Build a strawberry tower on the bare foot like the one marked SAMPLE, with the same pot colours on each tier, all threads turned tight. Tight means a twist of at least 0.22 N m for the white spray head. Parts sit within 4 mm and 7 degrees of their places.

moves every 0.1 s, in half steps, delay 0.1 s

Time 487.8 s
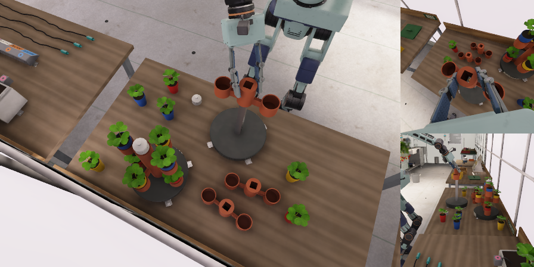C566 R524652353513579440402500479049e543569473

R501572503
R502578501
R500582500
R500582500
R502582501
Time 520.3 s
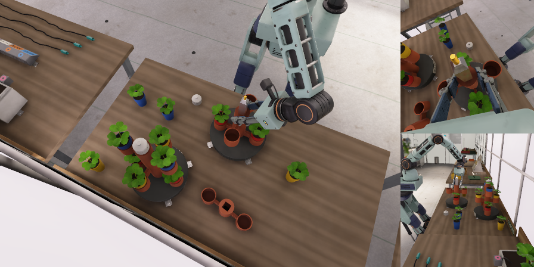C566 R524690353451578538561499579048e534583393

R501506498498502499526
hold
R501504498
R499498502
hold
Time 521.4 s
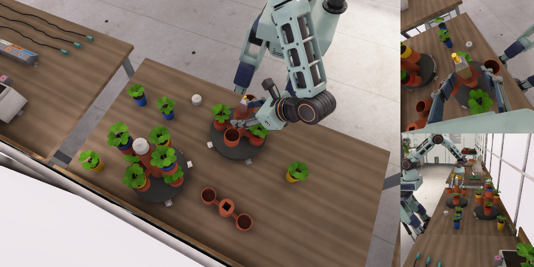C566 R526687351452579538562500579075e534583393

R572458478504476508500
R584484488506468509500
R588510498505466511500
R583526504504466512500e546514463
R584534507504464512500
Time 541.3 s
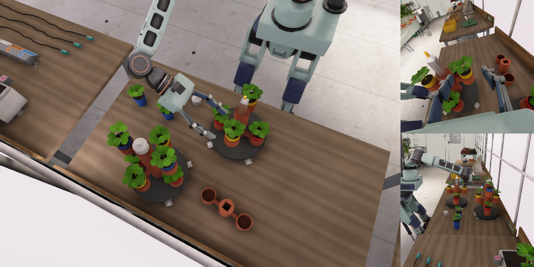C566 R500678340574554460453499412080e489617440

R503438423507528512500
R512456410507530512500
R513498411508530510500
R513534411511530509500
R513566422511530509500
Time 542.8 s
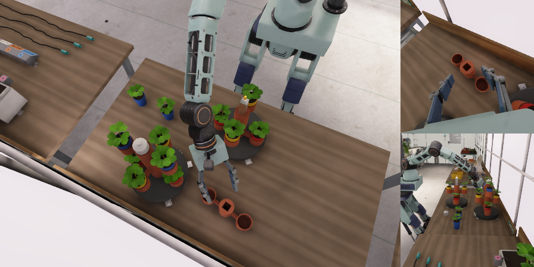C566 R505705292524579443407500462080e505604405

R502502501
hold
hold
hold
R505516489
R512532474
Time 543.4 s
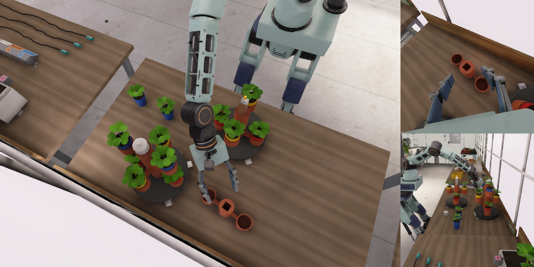C566 R505706292523579443407500463080e505604405

R519550464
R519554460499500502486
R516548465
R510536473
R503518488
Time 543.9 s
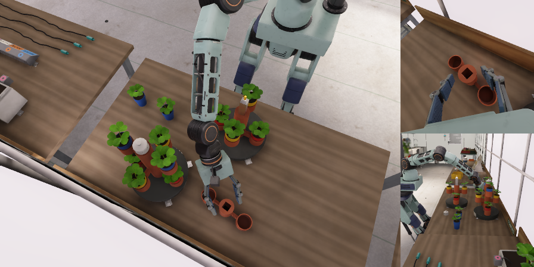C566 R509718283523579443407500463075e507614395

R502506497
R500500500
R500500500500500500477
hold
hold
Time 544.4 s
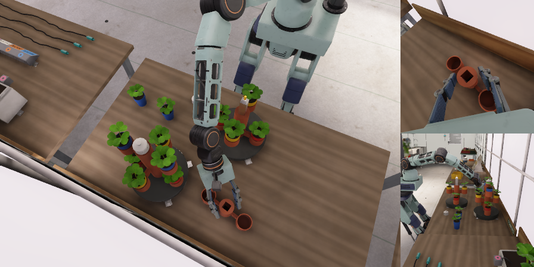C566 R509720281523579443407500463061e508617394

hold
R500494500
R500468500
R500436500
R499410502500498500500
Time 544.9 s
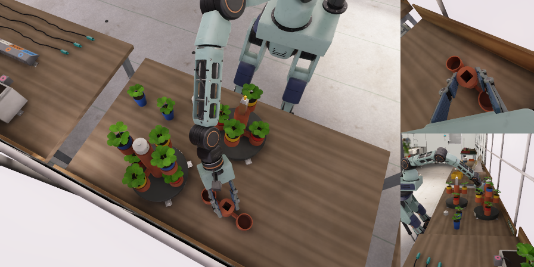C566 R509718281523579443407500463048e508615394

R500396500500496500500
R501390503500494500500
R503388507500494500500
R504394519500494500500
R507404536501494498500
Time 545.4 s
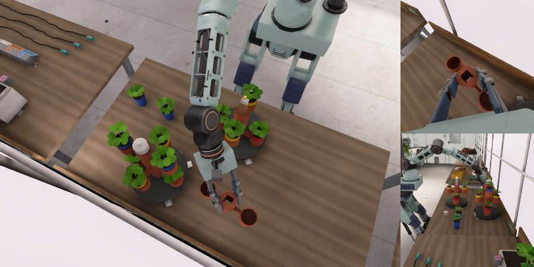C566 R509690282524579443408499460048e512599400

R510412557501494498500
R514420574500494500500
R517430583500494500500
R518438589501494498500
R518446593501494498500
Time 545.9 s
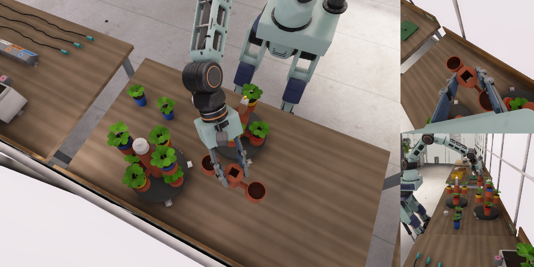C566 R513667298527579444410499456048e516581416

R518450596501494498500e521452585
R518454596501494498500
R517454595501494498500
R517454598501494498500
R518454596501494498500
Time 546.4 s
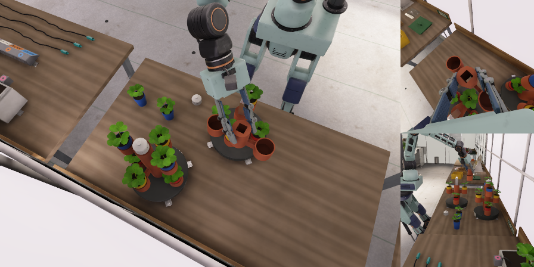C566 R518653324529579446412499452048e525567439

R519454599501492498500
R518458596
R515472579501494498500
R511486563
R507494533
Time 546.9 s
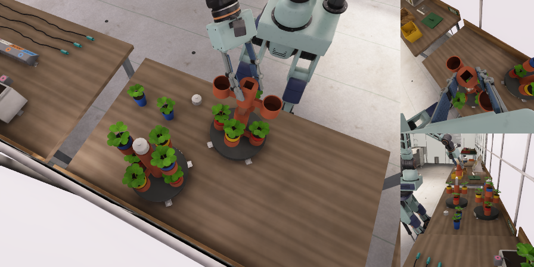C566 R523642349532579447415499448048e543557456

R502498511
hold
hold
hold
R498518499
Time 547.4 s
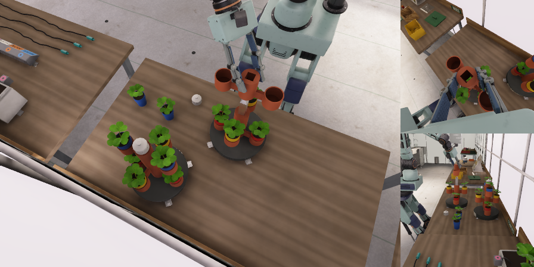C566 R524642353533579448415500447048e546557459

R495536497498500499500
R498540496
R498536499
R500534500
R499536502
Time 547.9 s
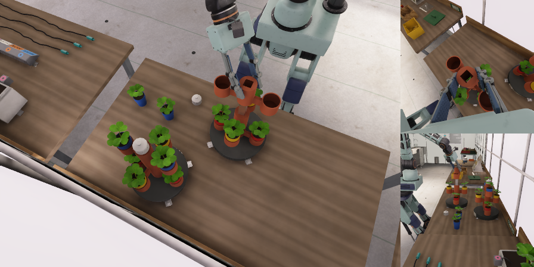C566 R524650352534578447415501447048e539559459

R500546500
R500558500
R498558499
R498554499
R498542499
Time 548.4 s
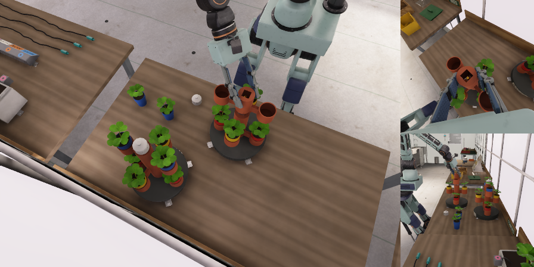C566 R524664352533578447415501447048e531563458

R499530497
R499514497
hold
R498506499
hold
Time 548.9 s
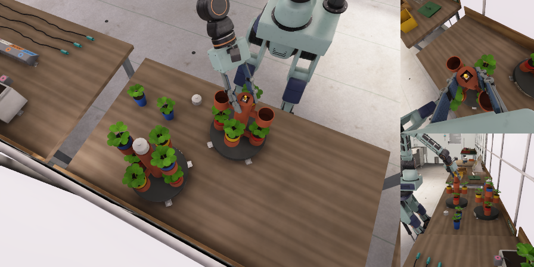C566 R524670352533578447415500447048e526566457

R499506497502500501526
hold
hold
R500500500
hold
hold
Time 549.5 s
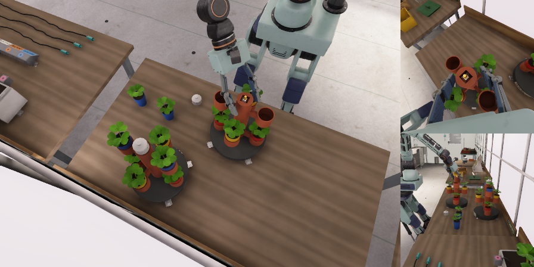C566 R524671352533579448415500447075e526566457

hold
hold
R490478515
R476456532500498500495
R463452550505492503500
R452466559510484507500
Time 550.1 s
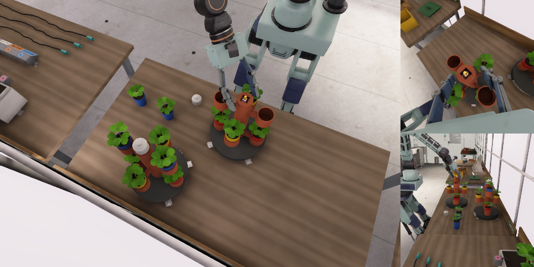C566 R521666356533579448416500446075e530564460

R444494564513476509500
R438518565516472513500
R435536563516470515500
R437544559516472515500
R438550558515472517500
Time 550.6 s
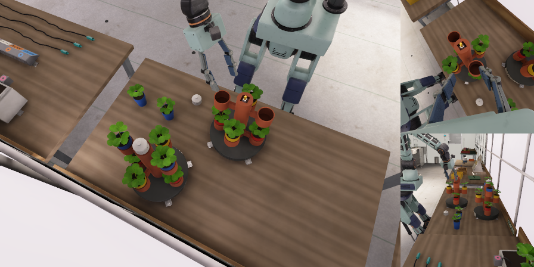C566 R506665372534587465429499430070e529565461

R439552556514470519500
R444554552514470519500
R446560549513472520500
R451568545510472521500
R459574537510472521500
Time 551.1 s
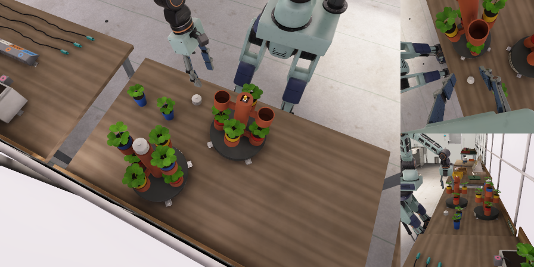C566 R491680388526595485450500413070e520571459

R471582526510472521500
R482590517507472522500
R491592506505472522500e477520470
R497590501503474524500e479520462
R501574498502480518500
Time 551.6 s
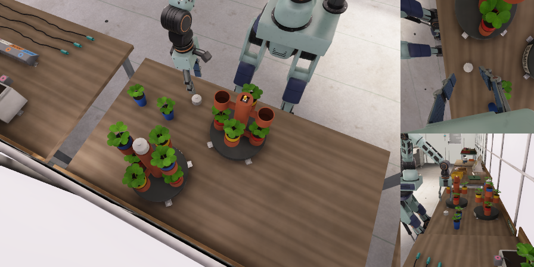C566 R484701394512599497473500404070e512577453

R501556498501484513500
R500532500502492508500
R500510500
R500500500
R500500500
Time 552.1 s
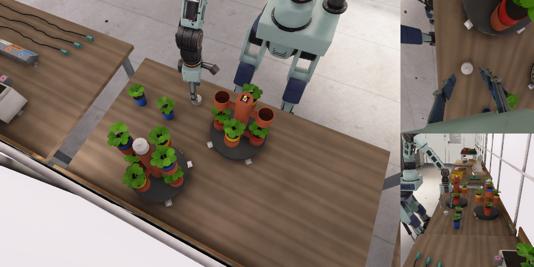C566 R483716394500600500487500401070e509580446

hold
hold
hold
R499532502
R501564503498500499488
R500576500
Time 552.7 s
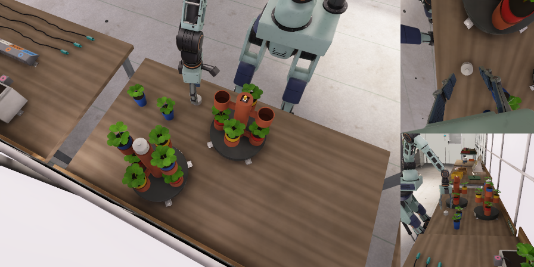C566 R483721395500600500487500401070e508581445

R500564500
R503538499
R500512500
hold
R499500502500500500478
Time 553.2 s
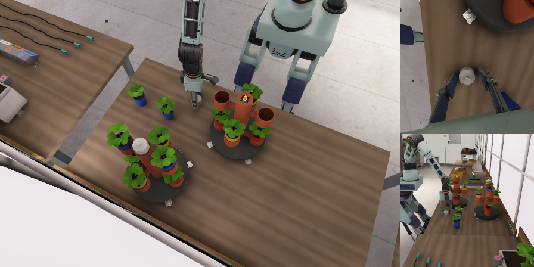C566 R484732394500600500487500401058e502589441

R500500500
hold
hold
hold
hold
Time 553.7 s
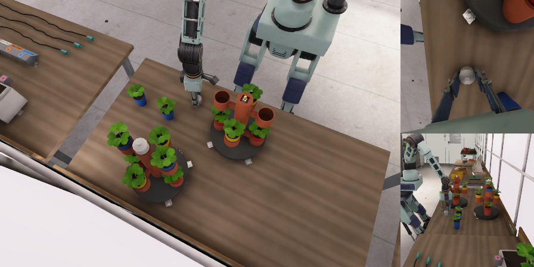C566 R484732394500600500487500401040e502589441

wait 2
R500470500500498500500
R502440501500494500500
R506420502500482500500
R509414504500470500500
R511410502500464500500
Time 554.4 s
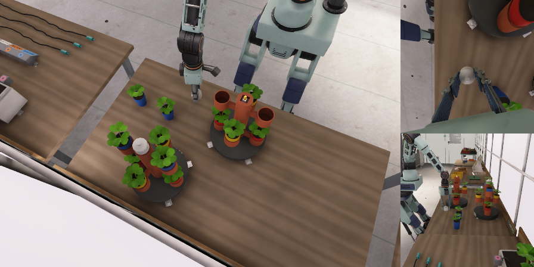C566 R484718395500600499496499400040e507582445

R513410502501462498500e538462544
R516410501501462498500e539466542
R517414499501464498500
R521414490501464498500
R528418480501464498500
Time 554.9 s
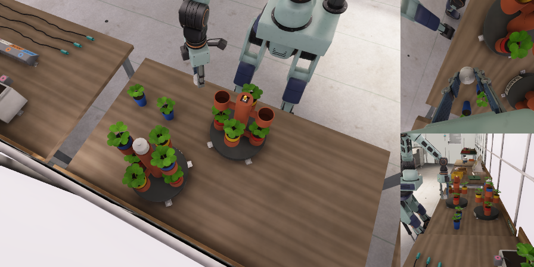C566 R488696395500600500528500404040e519571456

R535420473501464498500
R539424466500462500500
R541430460500462500500
R543434456501464498500
R545436453499464497500
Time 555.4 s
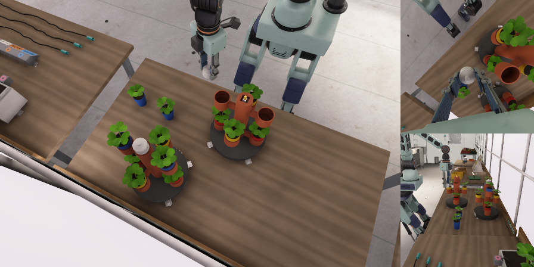C566 R497675387499600500559501419040e530564458

R547438450499464497500
R548444448501464498500
R548448445500464500500
R549448444498464499500e486506481
R551446445498464499500e464520481
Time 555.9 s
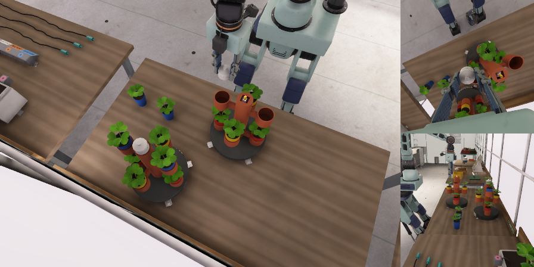C566 R511657372500600500585500447040e532562454

R551452445500464500500e460524474
R551460445500464500500e456528461
R542482454500472500500e465524462
R529504467500482500500
R515508484
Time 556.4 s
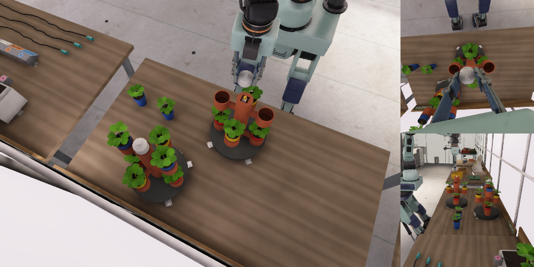C566 R524648358499600500597501474040e523568446

R506504494498498499500
hold
hold
hold
R497520491
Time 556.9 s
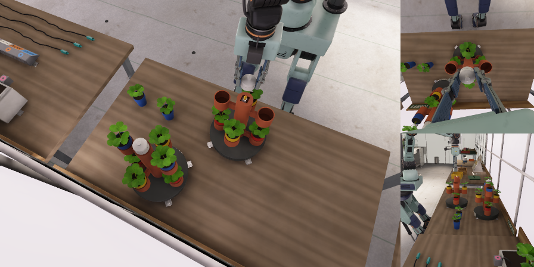C566 R525648356500600500597500476040e522569444

R494540480498500499500
R496540481
R498530489
R498522496
R498518499
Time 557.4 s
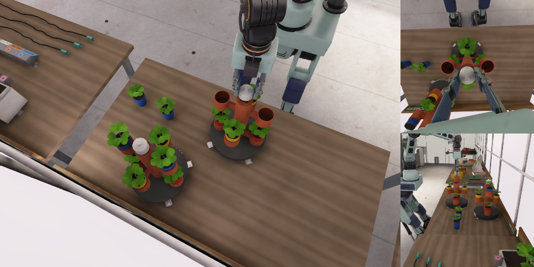C566 R524657353500600499597499476040e519571440

R500512500
hold
hold
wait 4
R498498499
hold
